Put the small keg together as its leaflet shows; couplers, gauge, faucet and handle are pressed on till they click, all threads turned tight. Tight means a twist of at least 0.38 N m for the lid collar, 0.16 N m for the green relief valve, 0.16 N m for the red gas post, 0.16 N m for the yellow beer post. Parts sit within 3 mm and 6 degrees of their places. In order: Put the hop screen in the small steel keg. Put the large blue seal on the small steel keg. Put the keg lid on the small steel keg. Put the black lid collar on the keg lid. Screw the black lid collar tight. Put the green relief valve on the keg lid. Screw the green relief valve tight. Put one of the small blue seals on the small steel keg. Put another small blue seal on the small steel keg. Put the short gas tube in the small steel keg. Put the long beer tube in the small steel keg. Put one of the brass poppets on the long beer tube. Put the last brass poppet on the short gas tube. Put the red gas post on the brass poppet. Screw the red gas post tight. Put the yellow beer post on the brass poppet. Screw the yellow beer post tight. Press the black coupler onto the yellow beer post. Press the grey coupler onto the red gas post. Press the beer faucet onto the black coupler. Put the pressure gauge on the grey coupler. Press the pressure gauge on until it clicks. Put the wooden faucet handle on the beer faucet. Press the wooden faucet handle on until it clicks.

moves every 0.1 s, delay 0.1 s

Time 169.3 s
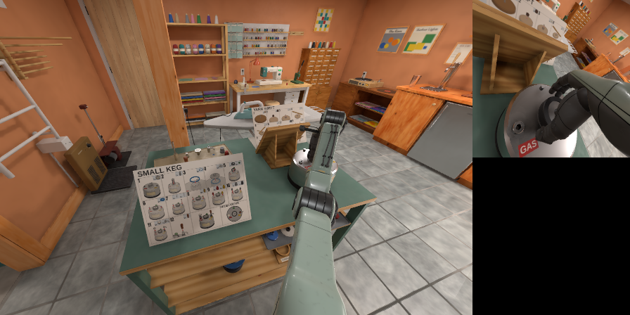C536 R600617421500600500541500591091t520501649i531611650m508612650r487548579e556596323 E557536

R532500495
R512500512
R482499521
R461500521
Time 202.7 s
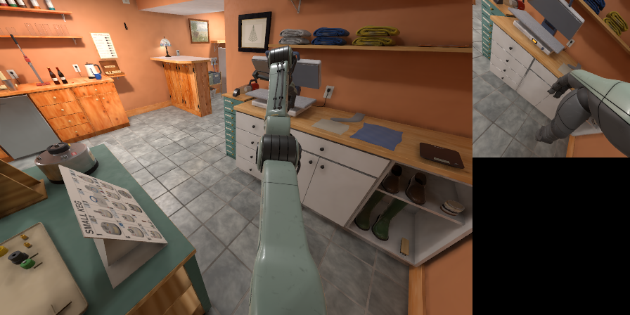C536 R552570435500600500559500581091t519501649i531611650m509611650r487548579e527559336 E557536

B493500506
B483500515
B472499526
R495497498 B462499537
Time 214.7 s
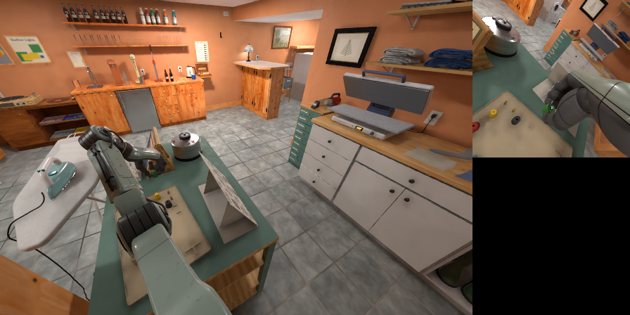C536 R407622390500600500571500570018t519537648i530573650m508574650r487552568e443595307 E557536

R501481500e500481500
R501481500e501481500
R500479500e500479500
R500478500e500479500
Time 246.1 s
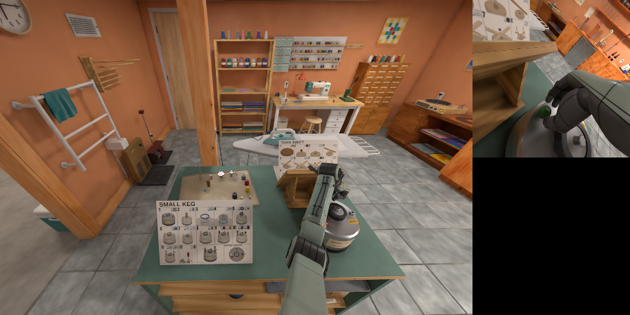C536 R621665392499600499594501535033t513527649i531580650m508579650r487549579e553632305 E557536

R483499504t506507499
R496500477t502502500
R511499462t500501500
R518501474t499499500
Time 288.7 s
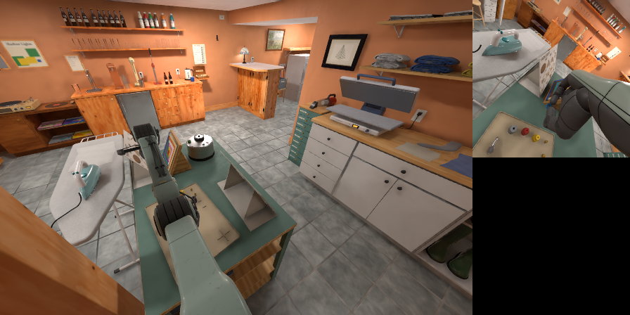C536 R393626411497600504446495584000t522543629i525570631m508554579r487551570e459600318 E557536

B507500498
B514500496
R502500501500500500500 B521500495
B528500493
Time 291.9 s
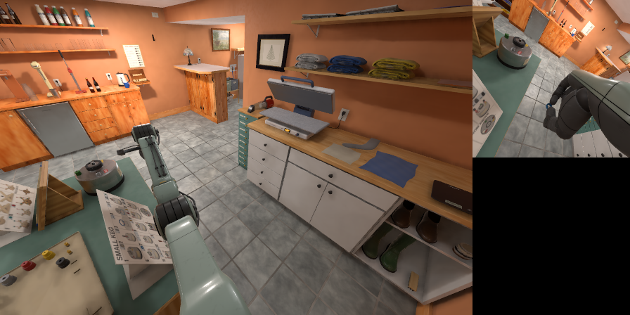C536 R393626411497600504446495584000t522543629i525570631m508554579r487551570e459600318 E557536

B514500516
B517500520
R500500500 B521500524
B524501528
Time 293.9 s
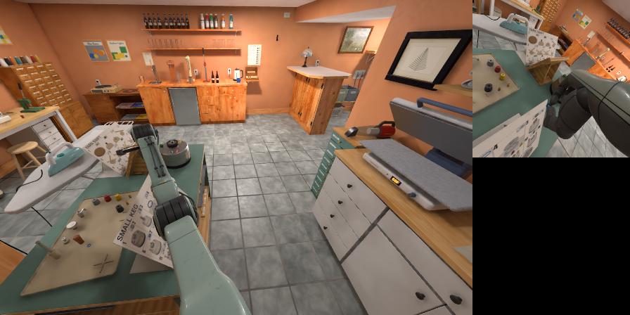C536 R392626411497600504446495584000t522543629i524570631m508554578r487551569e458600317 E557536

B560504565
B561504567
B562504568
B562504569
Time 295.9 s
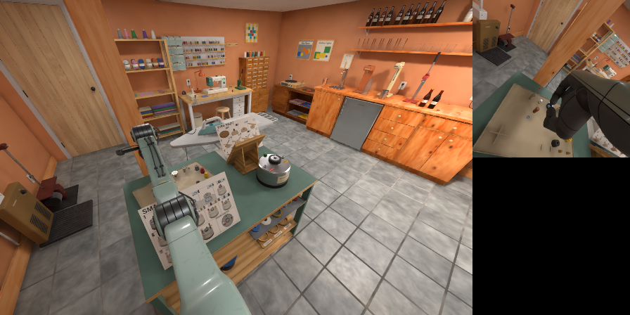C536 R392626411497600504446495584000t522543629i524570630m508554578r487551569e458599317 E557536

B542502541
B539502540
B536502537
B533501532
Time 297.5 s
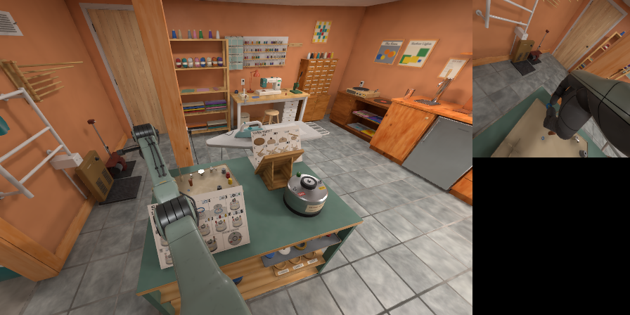C536 R393626411497600504446495584000t522543629i524570630m508554578r487551569e459600317 E557536

R533505502
R547508505
R552509505
R553510503
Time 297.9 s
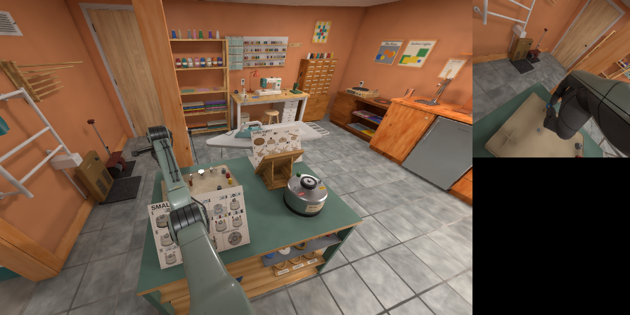C536 R408628412497600505446494584000t522543629i524570630m508554578r487551569e465608318 E557536

R552509502
R554509502
R555509503
R554509503
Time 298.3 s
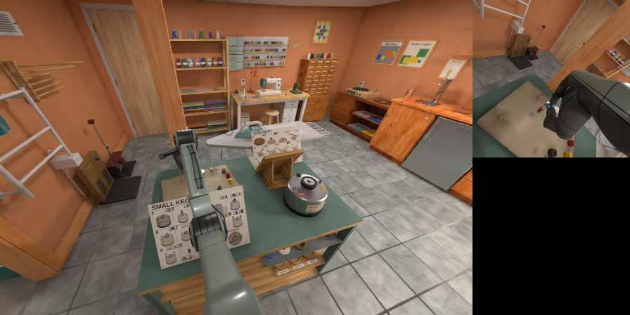C536 R432632413497600505446494584000t522543629i524570630m508554578r487551569e479619318 E557536

R553509502
R553509502
R553509501499501500500
R553509501
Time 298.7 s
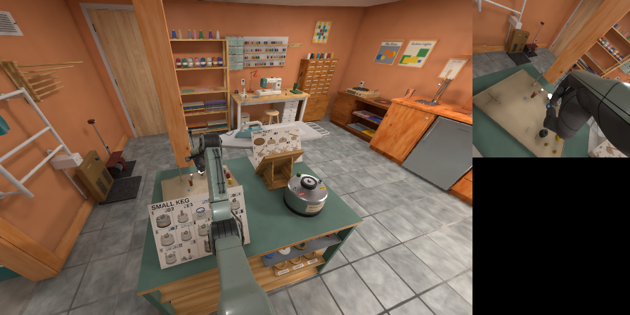C536 R456636414497600505446494584000t522543629i524570630m508554578r487551569e492626318 E557536

R553509501500501499500
R553508501
R552509500
R552508500
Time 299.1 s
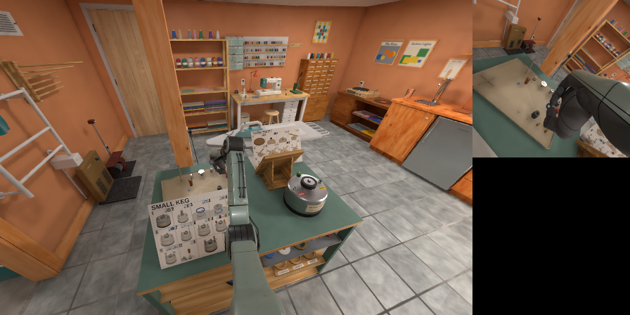C536 R479641415497600505447494585000t522543629i524570630m508554578r487551569e504631317 E557536

R553508499
R553509499
R552509499499501500500t501505497i500497499
R552508498
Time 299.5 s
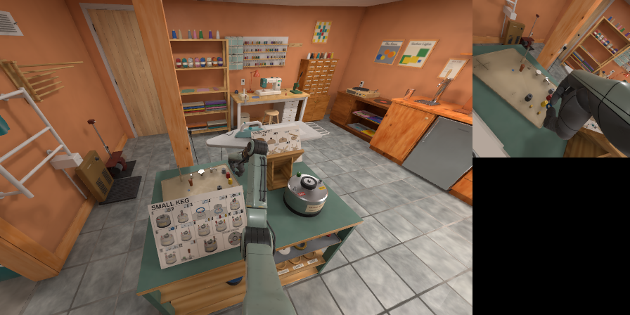C536 R503644414497600505447495585000t522543629i524570630m508554578r487551569e517633315 E557536

R552508498
R553508498
R553508498
R553509498500501500500
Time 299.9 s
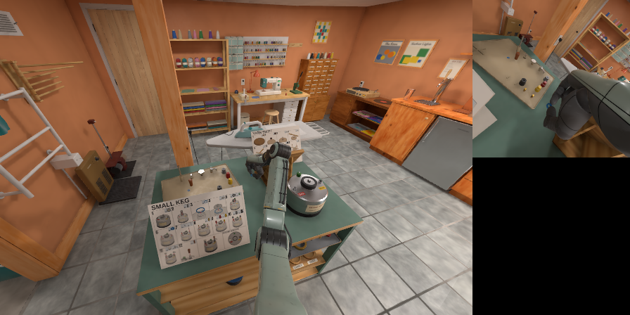C536 R527648414497600504448495585000t522543628i524570631m508554578r487551569e529632314 E557536

R552509498
R552508498
R552509498
R552510497501501499500
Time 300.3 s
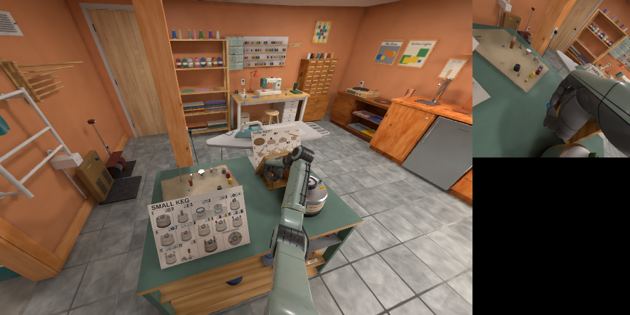C536 R550652413496600504448495585000t522543628i524571631m508554578r487551569e541629313 E557536

R552511497t500503499i501495498
R551513498
R550514498
R542515498
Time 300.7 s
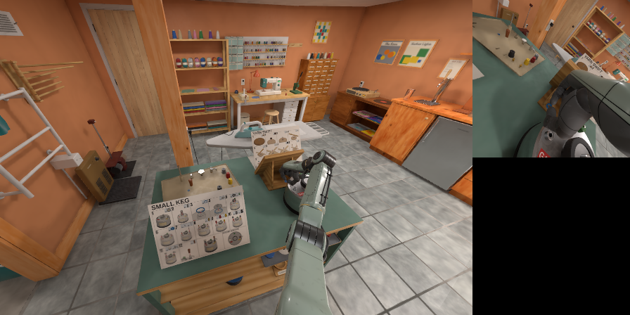C536 R573658412497600504449495586000t522543628i524570631m508554578r487551569e553622312 E557536

R531515499
R517516499
R506515500
R501509500
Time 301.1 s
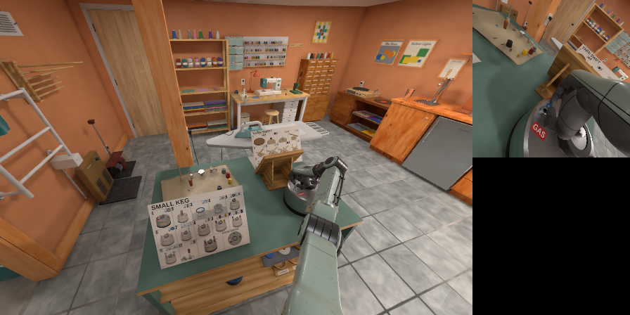C536 R585665411497600504449495586000t522543628i524570631m508554578r487551569e560614313 E557536

hold
R499500500
R499500500
hold
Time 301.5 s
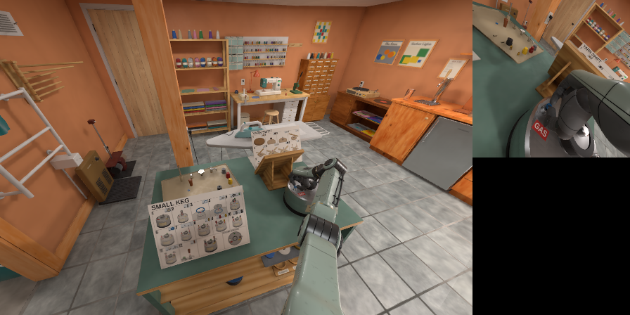C536 R585667411497600505449494586000t522543628i524570631m508554578r487551569e560615313 E557536

R500500500
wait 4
R500501500
R500503500i501496498m500500501r500500501
R500503500t501503499
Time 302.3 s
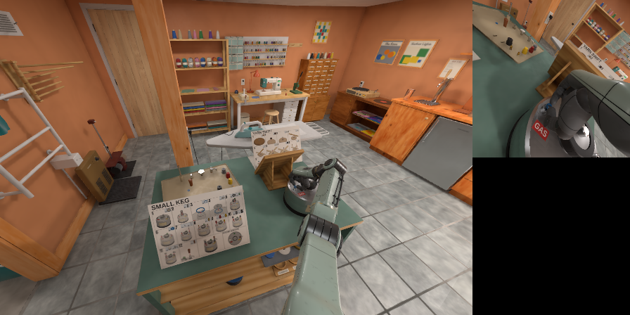C536 R585667411497600505449495586000t522543628i524570631m508554578r487551569e560615313 E557536

R500503501
Rm500499501r500500501
R500500500t500503499i500497498
Rm500500501
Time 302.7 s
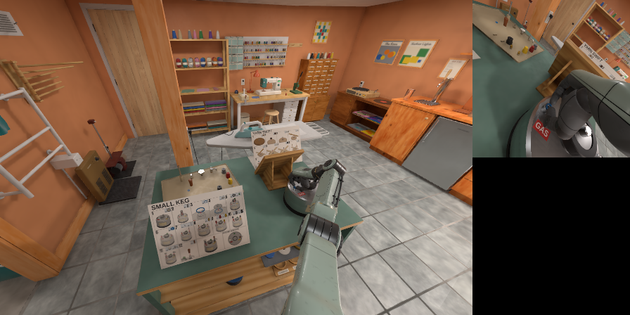C536 R585668411497600505449495586000t522543629i525570631m508553579r487551570e560614313 E557536

Rm500500501r500499501
hold
R501500500
hold
hold
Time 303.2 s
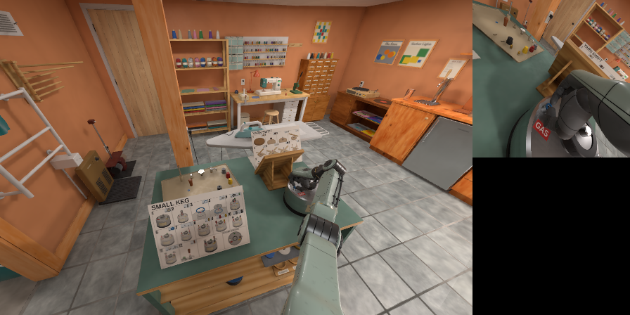C536 R585668411497600505449495586000t522543629i524570631m508553580r487550571e561615313 E557536

Rt500502499m500500501
Rt500501500i500499500m500500501
Rt500499500i500501500m500500499
Rm500500499
Rt500498500i500502500
Rt500496500i499504500m500500504r500499503
Rm500500507r500499505
Rm500500507r500499506
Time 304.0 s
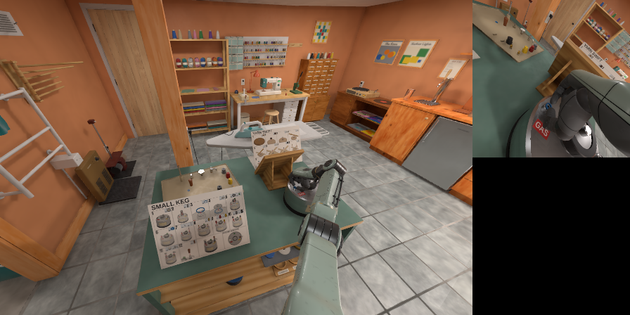C536 R585668411497600505449495586004t522540629i524573631m508553582r487549573e561614313 E557536

R500499500m500500503r500500505
R500495500i500500499m500500503r500500503
R500491500
R500493500m500500502
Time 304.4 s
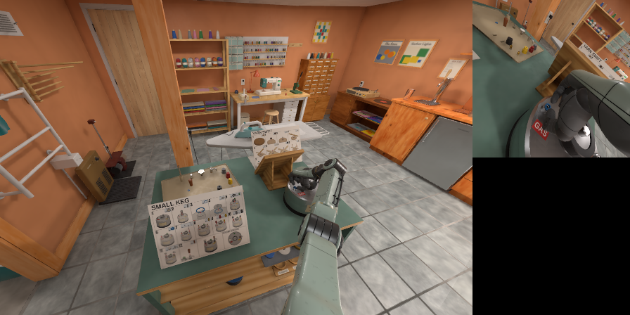C536 R585667411497600505449495586006t522538629i524575631m508552588r487549579e561614313 E557536

hold
Rm500500501
hold
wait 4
R500487500t500501500i500499500
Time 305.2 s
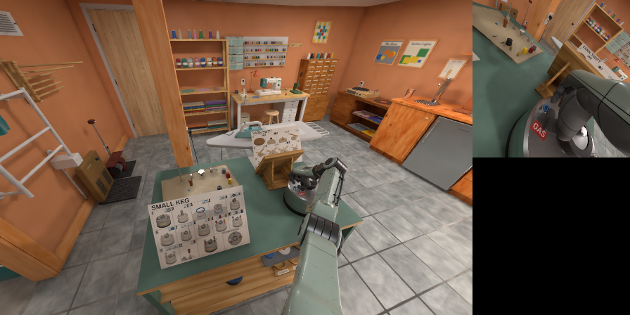C536 R585666411497600505449495586006t522538629i524575630m508552590r487549579e561614313 E557536

R500475500t500502499i500498499m500500497r500500498
R500472500t500501500i500499500m500501500r500500501
R500476499m500500501r500500501
R500481500
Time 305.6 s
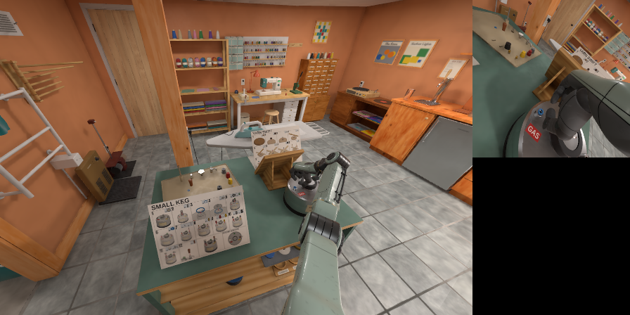C536 R585657412497600505449494586004t522539628i524573630m508552588r487549578e561613313 E557536

R500486500
R500492500
hold
hold
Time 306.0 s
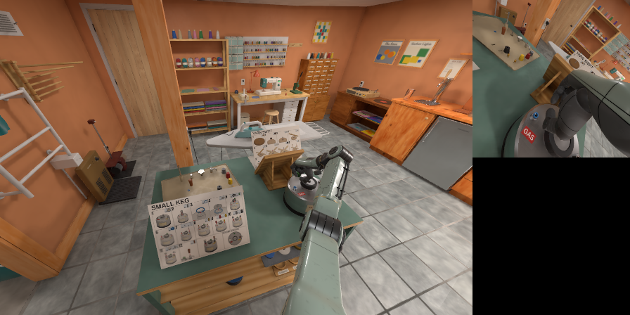C536 R585651411497600505449495586005t522539629i524574630m508552590r487549580e561611314 E557536

hold
B499500499
B496500496
B492500491
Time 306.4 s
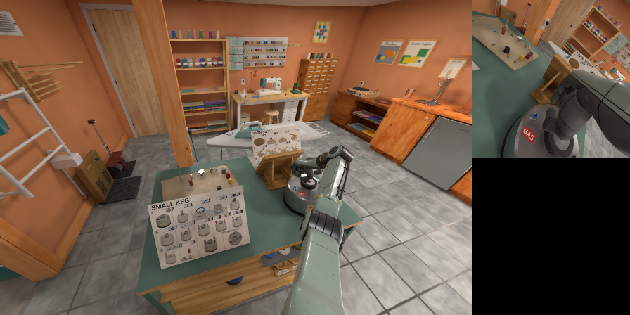C536 R585651411497600505449495586005t522539629i524574630m508552590r487549580e561611314 E557536

B487500485
B482500481
B478500477
R500499499500501500500 B474501472
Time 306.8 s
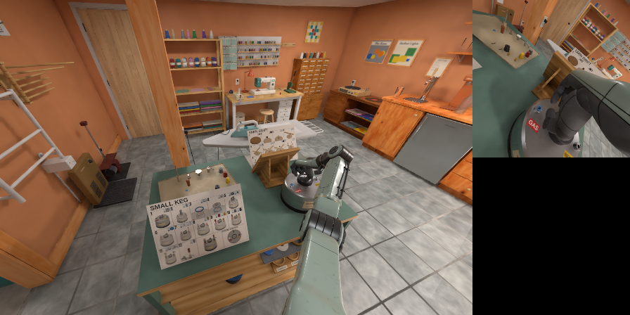C536 R585651411497600505449495586005t522539629i524574630m508552590r487549580e561611314 E557536

B470501467
B467501464
R500499499 B463501461
B459502456
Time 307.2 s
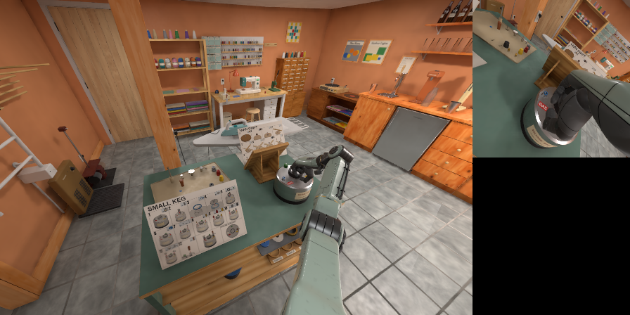C536 R585651411497600505450495586005t522539629i524574630m508552590r487549580e561611314 E557536

B456502452
R500499499 B453502449
B450503446
B448503443
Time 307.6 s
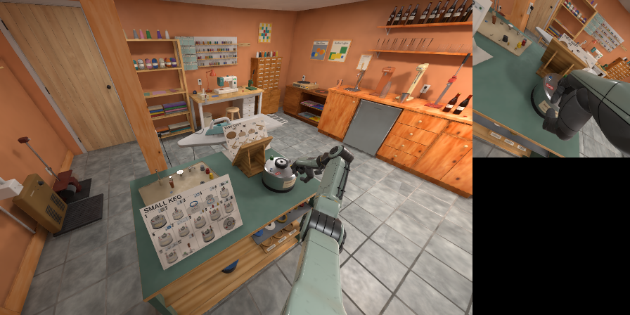C536 R586651411497600505450495586005t522539629i524574630m508552590r487549580e561611314 E557536

B445503442
B443503440
B441504436
B440504434
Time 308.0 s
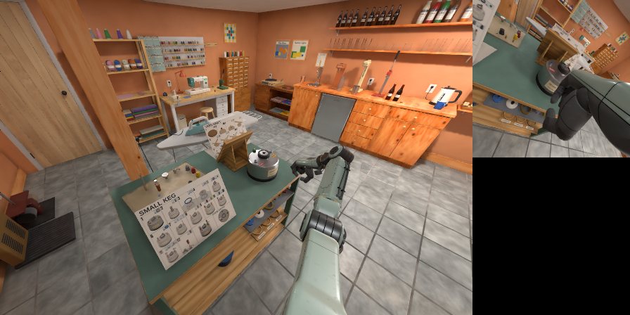C536 R586651411497600505450495586005t522539629i524574630m508552590r487549580e561611314 E557536

R501499499 B439504434
B438504434
B437504433
B437504433
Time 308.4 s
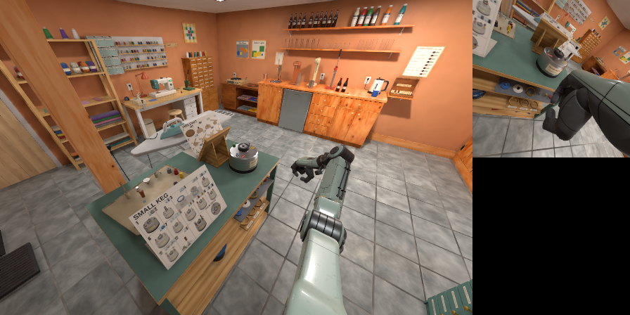C536 R586650411497600505450494586005t522539629i524574630m508552590r487549580e561611314 E557536

B437505432
B437505432
B438504434
B439504436
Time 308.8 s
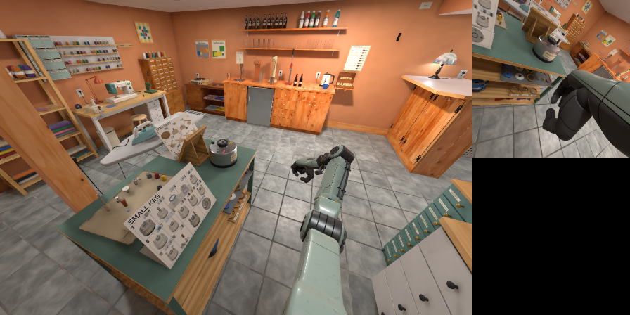C536 R586650411497600505450494586005t522539629i524574630m508552590r487549580e562611314 E557536

B440504436
B441504437
B443504439
B446504442
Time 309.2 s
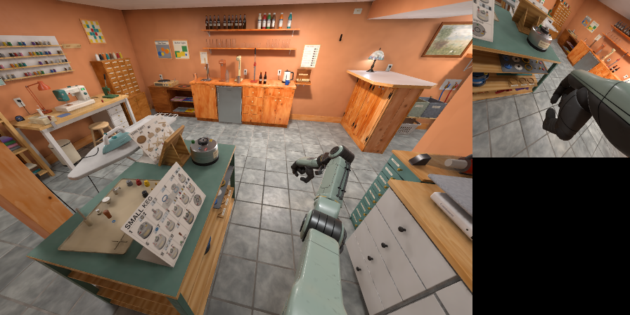C536 R586650411497600505450495586005t522539629i524574630m508552590r487549580e562611314 E557536

R499501501 B448504446
B451503449
B454503452
B457503455
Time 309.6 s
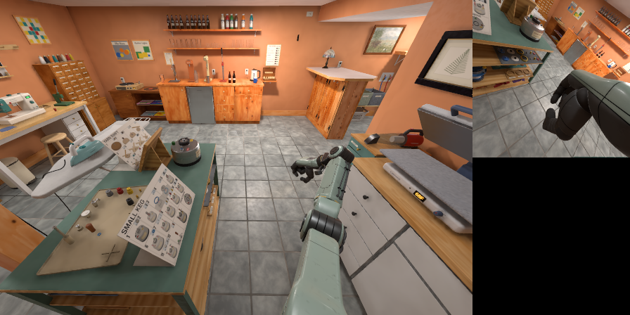C536 R586651411497600505450494586005t522539629i524574630m508552590r487549580e562611314 E557536

B460502460
R500500501 B463502466
B467502468
B471501472
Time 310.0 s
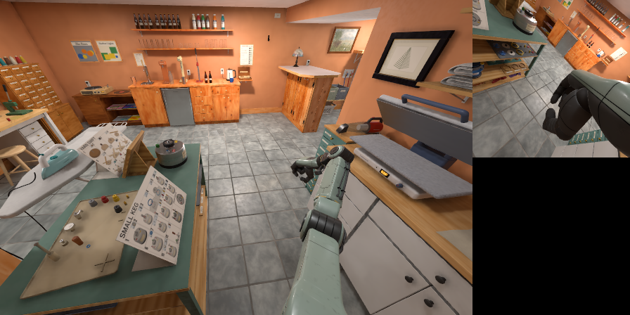C536 R586651411497600505450494586005t522539629i524574630m508552590r487549580e562611314 E557536

R500500500 B475501479
B479501482
R499501501 B484501486
B488501490
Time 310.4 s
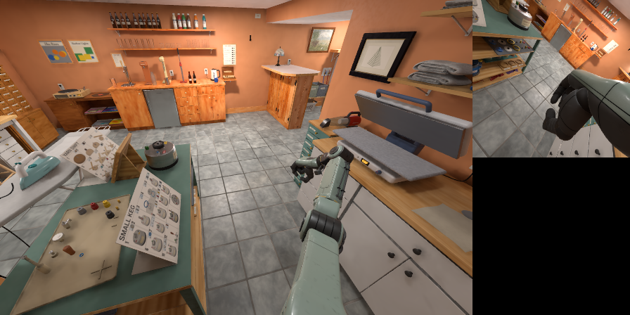C536 R586650411497600505450494586005t522539629i524574630m508552590r487549580e562611314 E557536

B492501493
hold
hold
hold
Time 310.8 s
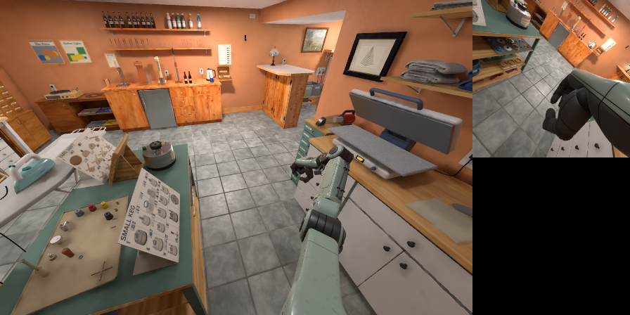C536 R585651411497600505450494586005t522539629i524574630m508552590r487549580e562611314 E557536

hold
hold
hold
hold
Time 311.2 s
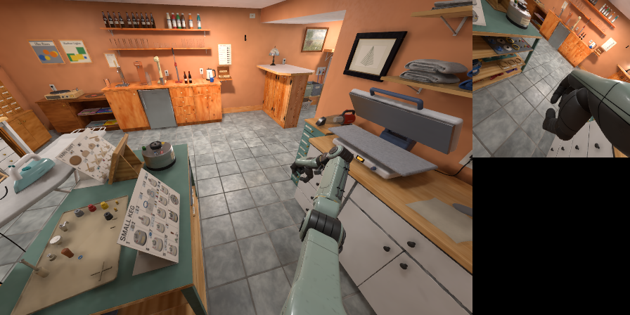C536 R585651411497600505450495586005t522539629i524574630m508552590r487549580e561611314 E557536

hold
hold
hold
B500500500
B496500501
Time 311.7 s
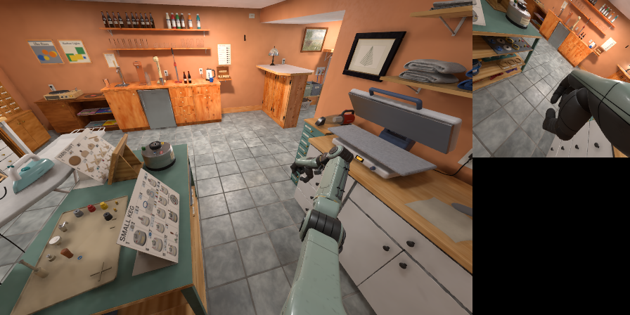C536 R585651411497600505450495586005t522539629i524574630m508552590r487549580e561611314 E557536

B488500502
B477500506
B467499513
B458499518
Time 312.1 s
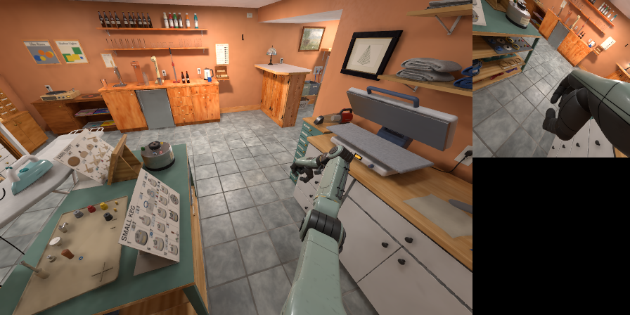C536 R585651411497600504450495586005t522539629i524574630m508552590r487549580e560611313 E557536

B452498517
B447498517
B444498516
B444498514
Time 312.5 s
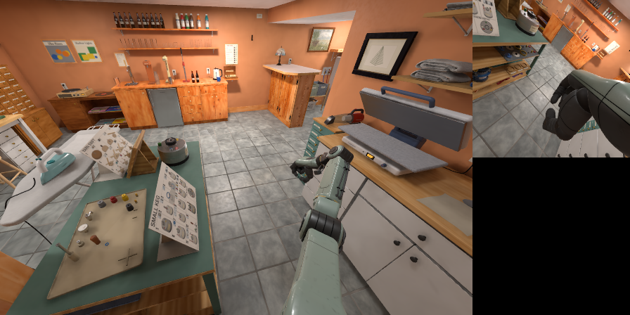C536 R585651411497600505450495586005t522539629i524574630m508552590r487549580e561611314 E557536

B446498514
B449497512
B455498509
B463498505
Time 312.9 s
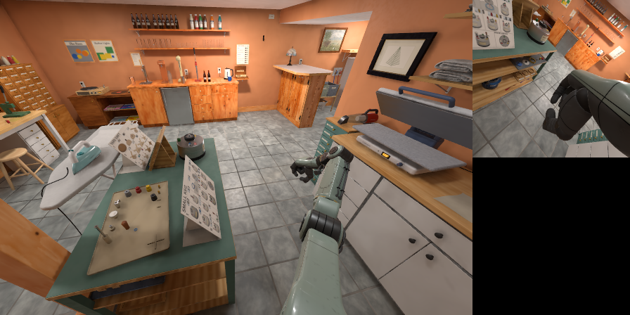C536 R586650411497600505450495586005t522539629i524574630m508552590r487549580e562611314 E557536

B473498503
B483498501
hold
hold
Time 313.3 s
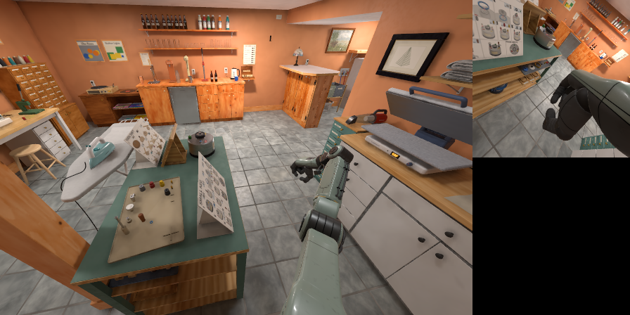C535 R586650412498600505450495586005t522539629i524574630m508552590r487549580e562611314 E557536

hold
hold
hold
hold
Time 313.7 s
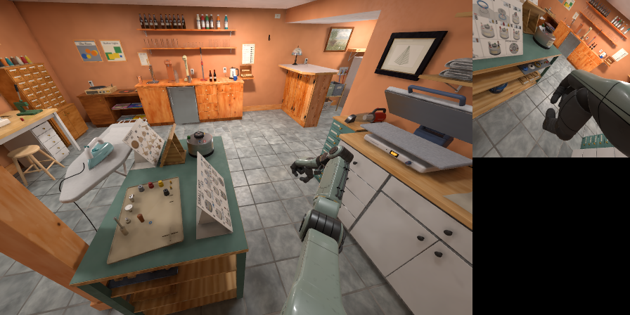C536 R585651411497600505450495586005t522539629i524574630m508552590r487549580e561611314 E557536

hold
hold
hold
hold
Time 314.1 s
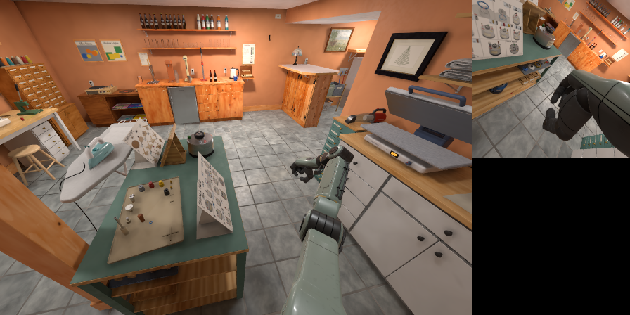C536 R585651411497600505450495586005t522539629i524574630m508552590r487549580e561611314 E557536

R484496497 B500500500
R468492495
R456491494
R450489494
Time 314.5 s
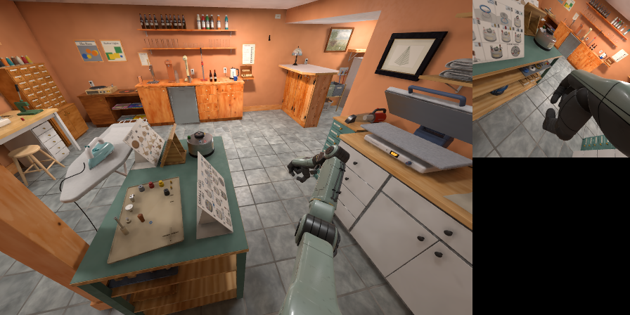C536 R578649410497600505450494586005t522539629i524574630m508552590r487549580e557617313 E557536

R448489493
R449489493
R448489493
R448489493
